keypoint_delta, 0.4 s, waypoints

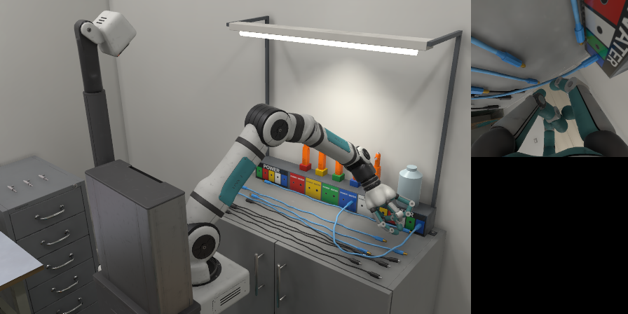R 489 813 1293, 48 76 -44, 56 -65 -51, 39, tips 0 28 100, 14 -5 146, 16 22 108, -16 22 108, -14 -4 146. Base. Camera 875, -1 39 92, 100 3 0

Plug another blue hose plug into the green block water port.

R498502497504498498503496499t500500500i505498500m500500500r500500500l500500500 B500500500
